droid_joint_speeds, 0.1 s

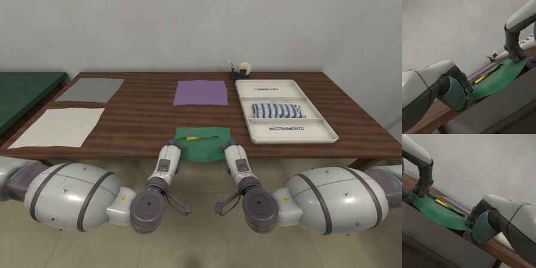R joints 97 52 -115 140 -33 -87 105, 574 -99 809, 66 9 -75, 74 8 66, 15, tips 21 40 153, 30 75 154, 6 75 154. L joints 99 49 -117 139 -33 -91 105, 573 92 810, 67 -6 -74, -74 8 -67, 13, tips 22 -40 153, 30 -73 154, 6 -74 154. Torso joints 374. Base. Head 0 49. Camera 232 0 1322, 66 0 -75, 0 -100 0

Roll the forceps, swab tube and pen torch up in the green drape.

[0.00, 0.00, 0.00, 0.01, 0.00, 0.00, 0.00, 0.89, -0.001, 0.017, 0.004, -0.001, -0.017, 0.003, 0.000, -0.019, -0.001, -0.01, 0.00, 0.00, 0.01, -0.01, -0.01, -0.01, 1.00, 0.000, 0.000, 0.000, 0.000, 0.000, 0.000, 0.000, 0.000, 0.000, 0.000, 0.000, 0.000, 0.00, 0.00, 0.00]
